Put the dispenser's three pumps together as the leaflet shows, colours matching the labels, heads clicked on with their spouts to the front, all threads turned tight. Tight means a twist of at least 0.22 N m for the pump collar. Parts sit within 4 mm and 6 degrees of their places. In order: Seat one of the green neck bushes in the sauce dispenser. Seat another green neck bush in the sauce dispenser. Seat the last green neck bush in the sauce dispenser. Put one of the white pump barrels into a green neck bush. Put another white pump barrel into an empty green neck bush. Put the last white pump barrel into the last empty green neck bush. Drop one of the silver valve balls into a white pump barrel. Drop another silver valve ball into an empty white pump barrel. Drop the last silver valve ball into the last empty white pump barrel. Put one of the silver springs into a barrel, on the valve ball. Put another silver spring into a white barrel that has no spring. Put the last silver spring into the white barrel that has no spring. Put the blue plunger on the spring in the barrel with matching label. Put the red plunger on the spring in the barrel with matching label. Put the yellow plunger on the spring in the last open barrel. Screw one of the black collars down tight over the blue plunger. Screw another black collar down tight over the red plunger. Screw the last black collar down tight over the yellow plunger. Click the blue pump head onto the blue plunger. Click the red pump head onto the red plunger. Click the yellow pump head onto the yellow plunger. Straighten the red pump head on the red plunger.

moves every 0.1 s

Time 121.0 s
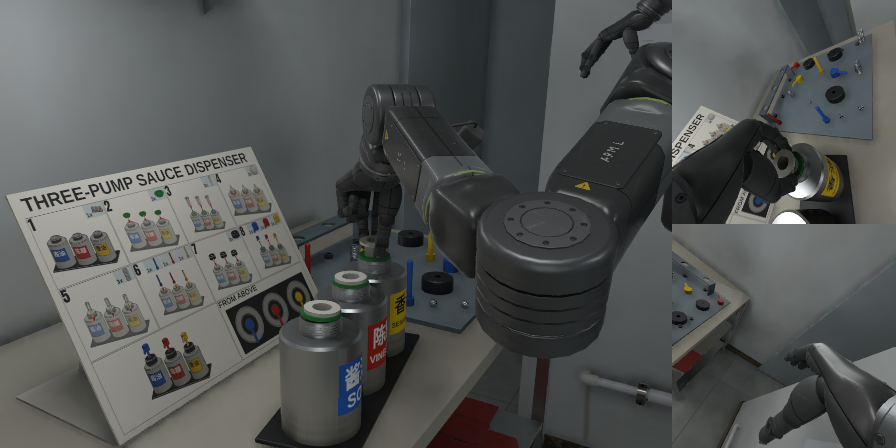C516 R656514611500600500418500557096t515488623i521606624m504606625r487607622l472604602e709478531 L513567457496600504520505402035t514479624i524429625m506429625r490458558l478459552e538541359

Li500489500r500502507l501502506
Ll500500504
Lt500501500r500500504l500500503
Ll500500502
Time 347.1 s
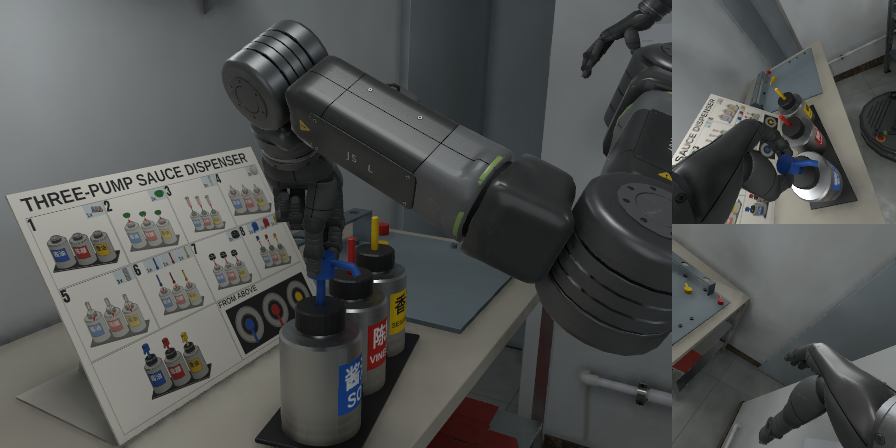C516 R657514611500600500418500557096t515488623i521606624m504606625r487607622l472604602e710478531 L496555408502600499485500401020t510473624i524439625m508436625r489457556l478458551e548536350

L499505500t508470489i498514495m497515494
L499503500t507473491i498512496m498513495
L499501500t507476492i497511496m499512495
L500500500t506478494i497510497m499511496
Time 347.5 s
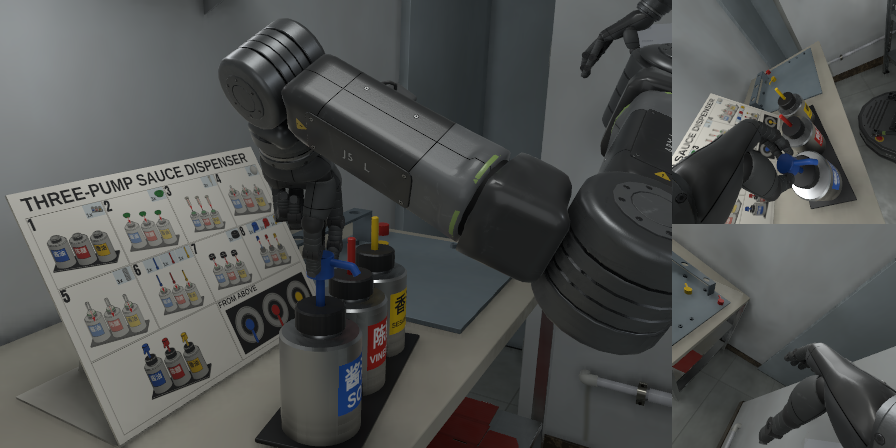C516 R656514611500600500418500557096t515488623i521606624m504606625r487607622l472604602e710478531 L496555408503600499485499401020t511473624i525438625m506436625r489457556l478458551e548536350

L500500500t506479494
Lt504480494m501510496
Lt503481494
Lt502481495
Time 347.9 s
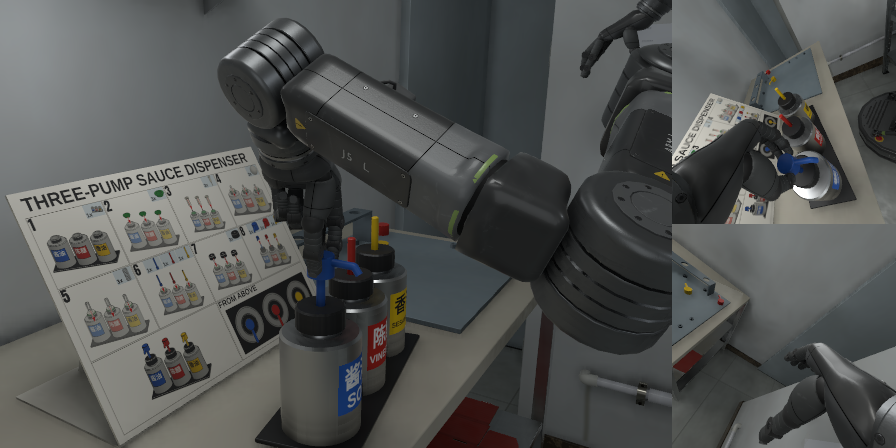C516 R656514611500600500418500557096t515488623i521606624m504606625r487607622l472604602e710478531 L496555408503600499485499401021t512473624i525437625m506436625r489457556l478458551e548536350

Lt502482495i497510497m500509497
L500500501499498500500
L500499501499493500500
L500499501500490500500
